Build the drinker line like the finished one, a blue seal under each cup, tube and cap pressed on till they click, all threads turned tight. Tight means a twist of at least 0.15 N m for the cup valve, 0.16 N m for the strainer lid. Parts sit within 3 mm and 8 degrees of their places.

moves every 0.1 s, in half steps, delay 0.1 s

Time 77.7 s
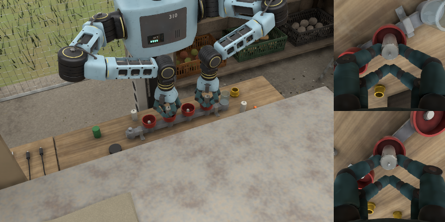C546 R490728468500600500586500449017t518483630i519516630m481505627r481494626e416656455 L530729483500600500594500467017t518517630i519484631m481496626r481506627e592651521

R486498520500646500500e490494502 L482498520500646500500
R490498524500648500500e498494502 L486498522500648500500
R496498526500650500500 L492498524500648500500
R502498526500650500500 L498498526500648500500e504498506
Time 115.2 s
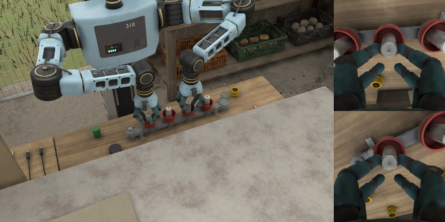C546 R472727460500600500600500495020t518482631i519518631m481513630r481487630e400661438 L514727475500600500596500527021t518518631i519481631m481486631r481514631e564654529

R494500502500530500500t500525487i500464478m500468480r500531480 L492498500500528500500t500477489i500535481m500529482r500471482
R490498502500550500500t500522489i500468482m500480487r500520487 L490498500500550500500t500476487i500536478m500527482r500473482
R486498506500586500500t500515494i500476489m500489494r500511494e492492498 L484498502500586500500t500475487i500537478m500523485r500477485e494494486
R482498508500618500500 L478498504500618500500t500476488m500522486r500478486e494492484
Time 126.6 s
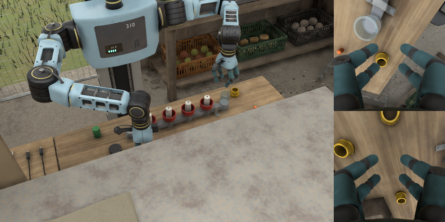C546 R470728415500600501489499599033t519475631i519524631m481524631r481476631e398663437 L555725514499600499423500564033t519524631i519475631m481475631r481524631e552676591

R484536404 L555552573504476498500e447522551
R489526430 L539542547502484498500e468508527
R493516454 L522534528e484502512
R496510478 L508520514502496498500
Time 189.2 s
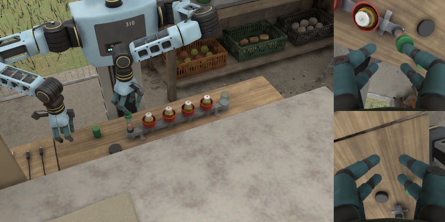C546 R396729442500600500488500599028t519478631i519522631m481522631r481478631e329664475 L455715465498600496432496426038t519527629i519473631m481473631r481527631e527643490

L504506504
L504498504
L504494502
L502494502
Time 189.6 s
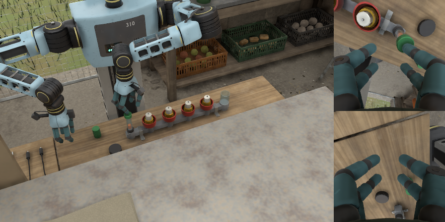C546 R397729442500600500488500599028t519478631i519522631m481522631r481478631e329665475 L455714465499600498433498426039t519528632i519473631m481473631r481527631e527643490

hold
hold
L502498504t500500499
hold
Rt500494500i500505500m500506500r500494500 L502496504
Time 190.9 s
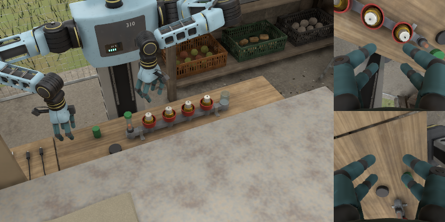C546 R399723442500600500488500599041t519471631i519528631m481528631r481472631e329664474 L483708476499600499433499426039t519528631i519473631m481473631r481527631e552642510

R510470504 L657510557
R510470504 L661512547
R512468504 L665514543e551550663
R510468504 L663516547
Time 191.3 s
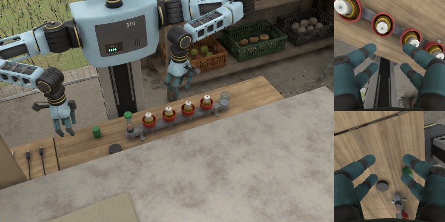C546 R401718442500600500488500599041t519471631i519528631m481528631r481471631e330663473 L510709485498600499433499426039t519528631i519473631m481473631r481527631e566650538

R510468502 L657516559
R510470504 L645516570
R508474502 L623516572
R508480502 L597514568
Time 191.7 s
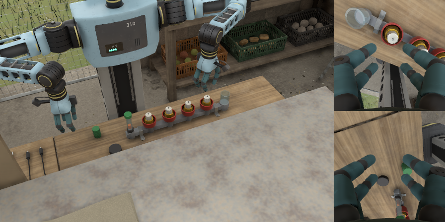C546 R403712443500600500488500599041t519471631i519528631m481528631r481471631e331662471 L536712495498600499433498426039t519528631i519473631m481473631r481527631e567661565

R504486502 L565512555
R502490502 L537508539
L516504522
R500498500
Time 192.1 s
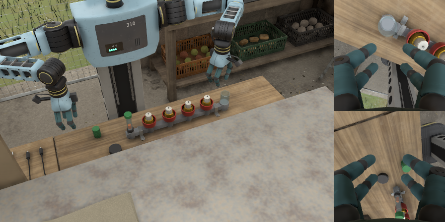C546 R403710443500600500488500599041t519471631i519528631m481528631r481471631e332662470 L544714502499600500433499426039t519528631i519473631m481473631r481527631e563666576

hold
hold
hold
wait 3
R500500504
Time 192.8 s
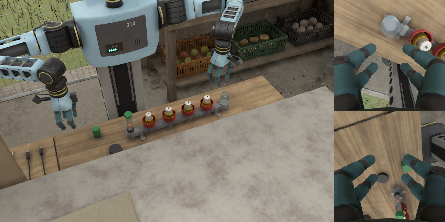C546 R403710443500600500488500599041t519471631i519528631m481528631r481471631e332662469 L545714502500600500433500426039t519528631i519473631m481473631r481527631e563666576

hold
hold
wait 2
B500506500
B500518500
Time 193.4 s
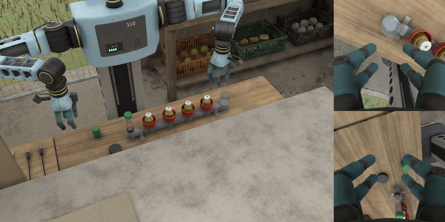C546 R404711443500600500488500599041t519471631i519528631m481528631r481471631e333662470 L545714502500600500433500426039t519528631i519473631m481473631r481527631e564666576

B500531500
B500542500
R510494506500500502500 B500551500
B500557500
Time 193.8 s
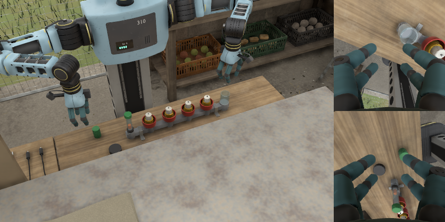C546 R420710449500600500488500599041t519471631i519528631m481528631r481471631e349661475 L561714509500600500433500426039t519528631i519473631m481473631r481527631e579666583

B500561500
L498498502 B500562500
R498500502 B500560500
B500556501
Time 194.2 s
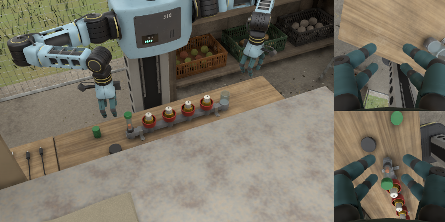C546 R444710459500600500489500599041t519471631i519528631m481528631r481471631e373661485 L586714519499600500433500426039t519528631i519473631m481473631r481527631e604666592

B500549501
B500539500
B500528500
B500516500
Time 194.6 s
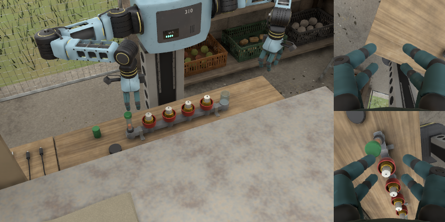C546 R462710466499600500488500599041t519471631i519528631m481528631r481471631e389662492 L603714526499600500433499426039t519528631i519473631m481473631r481527631e620666599

hold
hold
hold
hold
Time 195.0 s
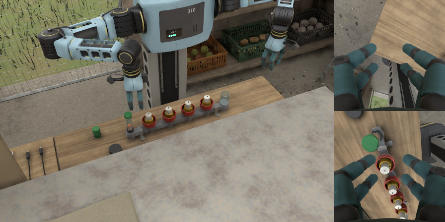C546 R461710466500600500488500599041t519471631i519528631m481528631r481471631e390662492 L603714526500600500433500426039t519528631i519473631m481473631r481527631e621666599

hold
hold
hold
hold
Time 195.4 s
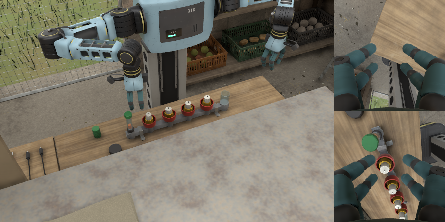C546 R462710466500600500488500599041t519471631i519528631m481528631r481471631e391661492 L603714526499600500433500426039t519528631i519473631m481473631r481527631e621666600

R486494492
R470490485
R434494483
R400504488
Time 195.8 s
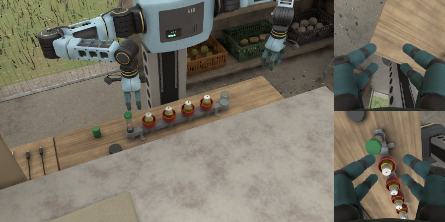C546 R457709464500600500488500599041t519471631i519528631m481528631r481471631e388662496 L603714526499600500433500426039t519528631i519473631m481473631r481527631e621666600

R374522490
R366536490
R374558488e472518605
R388574486e483514580
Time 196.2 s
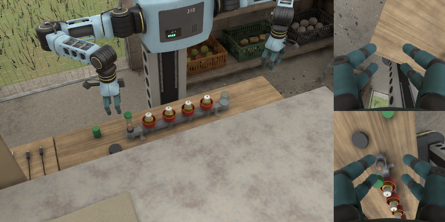C546 R436715462501600500488500599041t519471631i519528631m481528631r481471631e381665515 L603714526500600500433500426039t519528631i519473631m481473631r481527631e621666600

R418582489
R444580493
R470564497
R486546500
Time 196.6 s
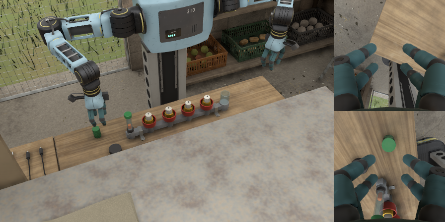C546 R424728460500600501488499599041t519471631i519528631m481528631r481471631e380666522 L603714526500600500433500426039t519528631i519473631m481473631r481527631e621666600

R496524502498500500500
hold
hold
hold
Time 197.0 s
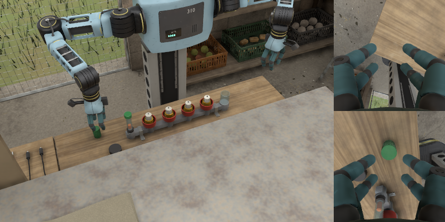C546 R424731460500600500488500599041t519471631i519528631m481528631r481471631e380666522 L603714526500600500433500426039t519528631i519473631m481473631r481527631e622666600

R500508502
R500520502
R500532500
R500540500
